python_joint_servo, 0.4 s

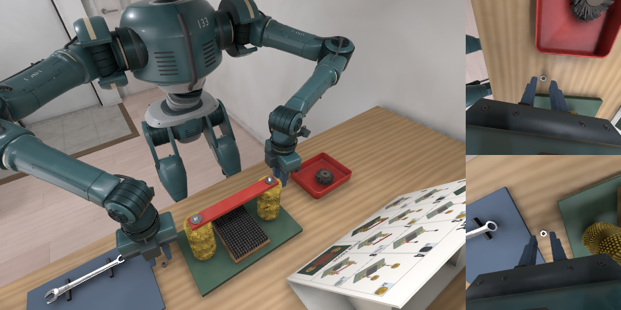R joints 91 46 -114 92 -90 67 -129, 486 -259 40, 1 -1 -100, 10 100 0, 25. L joints 78 34 -97 102 -102 79 154, 433 120 41, 0 0 -100, 100 -9 0, 26. Torso joints 373. Base. Camera 804 -205 571, -68 32 -66, 48 88 -6
right.servo_j([1.596, 0.811, -1.993, 1.611, -1.579, 1.165, -2.244])
right.gripper.move(0.025)
left.servo_j([1.369, 0.594, -1.696, 1.772, -1.785, 1.379, 2.689])
left.gripper.move(0.026)
torso.move(0.373)
base.move(0.000, 0.000, 0.000)

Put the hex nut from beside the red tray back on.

right.servo_j([1.560, 0.795, -1.998, 1.582, -1.595, 1.135, -2.247])
left.servo_j([1.337, 0.581, -1.710, 1.743, -1.813, 1.351, 2.682])
